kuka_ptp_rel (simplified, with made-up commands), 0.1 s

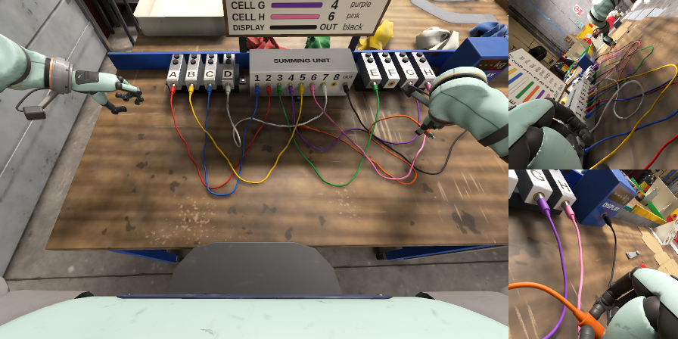R joints 29 69 -27 109 77 -122 140, 457 -444 68, 0 0 -100, 42 -91 0, 2, tips 15 28 90, 15 48 92, 6 38 53. L joints 48 84 -50 98 155 -59 -55, 469 283 144, 8 -28 -96, -28 91 -30, 14, tips 14 -21 91, 14 -58 92, 5 -37 62. Torso joints 270. Base. Head 0 57. Camera 111 0 528, 46 0 -89, 0 -100 0

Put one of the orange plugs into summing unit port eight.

R: PTP_REL {A1 0.53, A2 0.82, A3 0.44, A4 0.88, A5 0.54, A6 0.59, A7 -3.59}
R: GRIP(0.0)
L: GRIP(14.0)
